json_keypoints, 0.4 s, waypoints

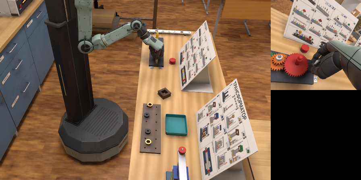R 429 206 72, 2 10 -99, 100 9 3, 7, tips 19 42 148, 32 74 151, 8 61 149, -14 52 67. Base. Camera 983 -1142 1053, -35 66 -66, 88 48 2
{"arm": {"points": [427.1, 193.8, 191.7, 416.0, 205.1, 72.0, 442.6, 207.4, 72.8], "thumb": [18.7, 41.8, 148.2], "index": [31.5, 73.7, 150.6], "middle": [7.7, 61.4, 148.5], "ring": [-13.7, 52.2, 67.2]}, "base": [0.0, 0.0, 0.000]}

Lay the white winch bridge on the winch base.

{"arm": {"points": [427.0, 193.9, 191.8, 406.8, 204.4, 71.8, 451.8, 208.3, 73.1], "thumb": [19.7, 33.2, 148.2], "index": [31.2, 78.6, 149.3], "middle": [7.7, 77.4, 149.5], "ring": [-13.6, 48.6, 76.0]}, "base": [-0.1, 0.0, -0.001]}
